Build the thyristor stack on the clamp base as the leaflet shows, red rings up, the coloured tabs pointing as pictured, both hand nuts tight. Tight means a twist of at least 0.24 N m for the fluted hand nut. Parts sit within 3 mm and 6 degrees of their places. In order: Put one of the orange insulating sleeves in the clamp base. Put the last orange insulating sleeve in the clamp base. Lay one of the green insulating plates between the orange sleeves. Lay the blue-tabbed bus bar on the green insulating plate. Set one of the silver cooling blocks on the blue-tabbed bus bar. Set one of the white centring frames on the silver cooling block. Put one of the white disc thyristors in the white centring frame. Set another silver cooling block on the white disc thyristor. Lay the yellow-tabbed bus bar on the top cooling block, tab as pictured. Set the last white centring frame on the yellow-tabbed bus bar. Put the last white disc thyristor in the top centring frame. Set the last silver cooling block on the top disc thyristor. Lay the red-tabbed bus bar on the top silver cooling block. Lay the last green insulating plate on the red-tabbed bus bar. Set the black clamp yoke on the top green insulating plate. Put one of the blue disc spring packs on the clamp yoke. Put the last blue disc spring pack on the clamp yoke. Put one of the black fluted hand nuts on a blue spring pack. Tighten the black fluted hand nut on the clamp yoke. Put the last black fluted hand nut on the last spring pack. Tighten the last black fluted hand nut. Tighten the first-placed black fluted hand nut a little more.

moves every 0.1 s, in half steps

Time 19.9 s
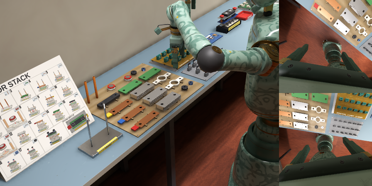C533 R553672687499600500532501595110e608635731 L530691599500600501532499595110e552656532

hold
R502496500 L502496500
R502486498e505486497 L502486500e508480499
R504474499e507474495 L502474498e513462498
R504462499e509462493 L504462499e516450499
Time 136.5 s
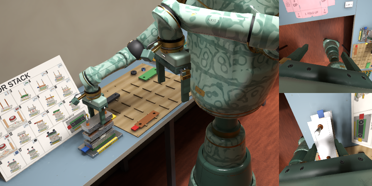C533 R438743568501600499425501566056e484688624 L514642465499600500452499588110e583599445

R502500502500500500514
hold
hold
hold
R502494500
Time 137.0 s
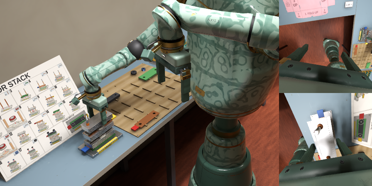C533 R438743568501600499425501566070e484688624 L514642465499600500452499588110e583599445

R511466506
R526440517
R560446543
R596472565500500498497
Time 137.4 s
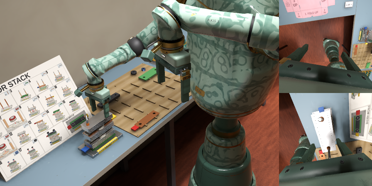C533 R443734572500600499425500566070e485687632 L514642465499600501452499588110e583599445

R613508576e546510607
R613538576502500498497e560516598
R607564571e570518587
R600578566500500498496e574514578
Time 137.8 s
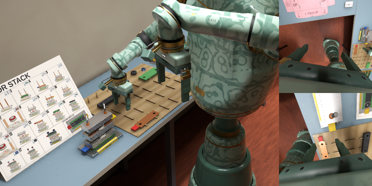C533 R466740587499600500425500567064e497689653 L514642465499600501452499588110e583599445

R598586566e577508572
R593584563e574502564
R582572555
R564556543
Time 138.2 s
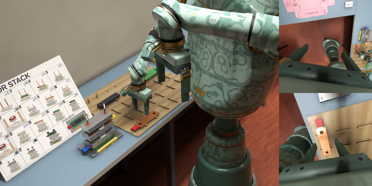C533 R486757600500600500425500567060e512690666 L514642465499600500452499588110e583599445

R536532525
R513512508500500500497
R502500500
hold
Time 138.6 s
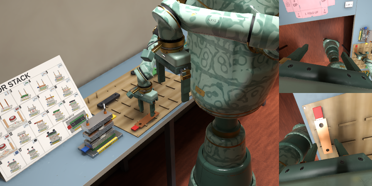C533 R490762603500600500425500567057e515690669 L514642465499600500452499588110e583599445

hold
hold
R502520500
R502540500500500500497
R502538500
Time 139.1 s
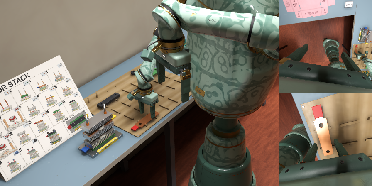C533 R490764603500600500426500567056e516691668 L514642465499600500452499588110e583599445

R502526500
R502514500
R500504500500500500460
R500500500500500500460
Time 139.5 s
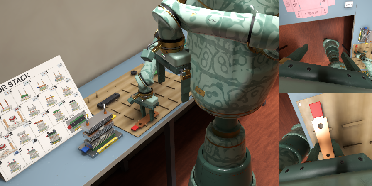C533 R491770603500600500425500567040e517692667 L514642465499600500452499588110e583599445

R500498500500500500490
R500498500500500500490
R500492500500500500490
R498460498
R492422497
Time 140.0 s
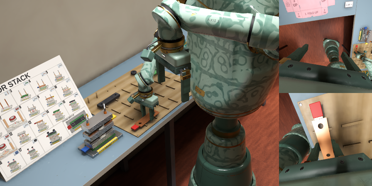C533 R490766603500600500425500567040e516691668 L514642465499600500452499588110e583599445

R482392489
R469376480
R454372470
R444374462
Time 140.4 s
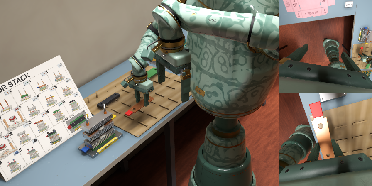C533 R484742599500600500425500567040e506685668 L514642465499600500452499588110e583599445

R440376459
R436378459e418462455
R433388456500500502500
R426404449
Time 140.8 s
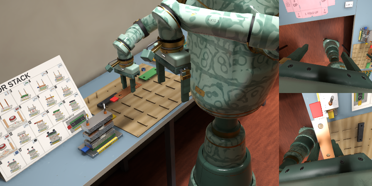C533 R471717590500600500425500566040e489676659 L514642465499600500452499588110e583599445

R414442443
R405482437e464508415
R400526432
R404556435
